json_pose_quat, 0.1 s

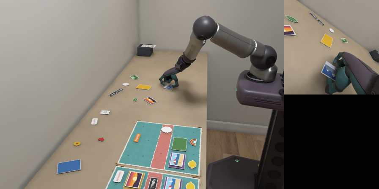R 545 -88 784, 0 0 -100, 99 -15 0, 33, tips 15 14 109, 15 80 110, 6 43 75, -10 40 66, -22 39 59. Base. Camera 169 1287 1439, 33 -83 -45, -93 -37 -2
{"arm": {"position": [0.545, -0.088, 0.784], "rotation": [0.001, -0.757, -0.653, 0.000], "gripper": 0.033, "thumb": [0.015, 0.014, 0.109], "index": [0.015, 0.080, 0.110], "middle": [0.006, 0.043, 0.075], "ring": [-0.010, 0.040, 0.066], "little": [-0.022, 0.039, 0.059]}, "base": [0.000, 0.000, 0.000]}

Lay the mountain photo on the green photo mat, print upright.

{"arm": {"position": [0.545, -0.087, 0.776], "gripper": 0.028, "thumb": [0.016, 0.018, 0.108], "index": [0.016, 0.076, 0.109], "little": [-0.021, 0.039, 0.059]}}
